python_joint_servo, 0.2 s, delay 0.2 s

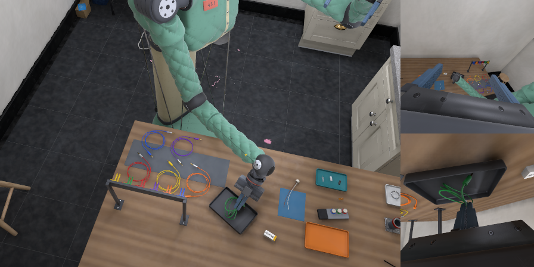R joints 13 -8 7 99 -51 -90 61, 738 -383 69, 14 -69 -71, 98 21 0, 3. L joints 63 33 -23 125 -86 78 6, 618 59 735, 19 -89 -40, -97 -23 4, 110. Torso joints 846. Camera 892 -811 1358, -34 37 -87, 67 74 4
right.servo_j([0.223, -0.143, 0.130, 1.729, -0.897, -1.578, 1.066])
right.gripper.move(0.003)
left.servo_j([1.096, 0.569, -0.400, 2.189, -1.492, 1.368, 0.101])
left.gripper.move(0.110)
torso.move(0.846)

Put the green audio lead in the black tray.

right.servo_j([0.205, -0.135, 0.131, 1.683, -0.886, -1.535, 1.114])
right.gripper.move(0.000)
